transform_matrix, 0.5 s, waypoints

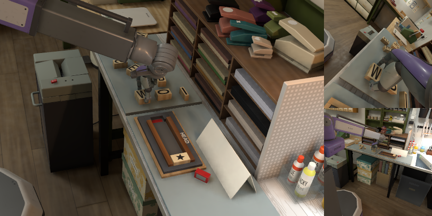R 636 -234 789, 0 0 -100, 14 99 0, 29, tips 15 14 122, 15 80 123, 6 36 87, -8 31 78, -18 32 70. Base. Camera 75 -1214 1613, 43 66 -61, 87 -49 8
matrix: -0.990 0.141 0.005 0.636 0.141 0.990 0.004 -0.234 -0.004 0.004 -1.000 0.789; gripper: 0.029; thumb: 0.015 0.014 0.122; index: 0.015 0.080 0.123; middle: 0.006 0.036 0.087; ring: -0.008 0.031 0.078; little: -0.018 0.032 0.070
base: 0.000 0.000 0.000

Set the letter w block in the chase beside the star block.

matrix: -0.990 0.141 -0.007 0.636 0.141 0.990 0.001 -0.233 0.007 0.001 -1.000 0.790; gripper: 0.011; thumb: 0.015 0.020 0.121; index: 0.015 0.073 0.123; middle: 0.006 0.034 0.083; ring: -0.008 0.030 0.074; little: -0.017 0.032 0.067
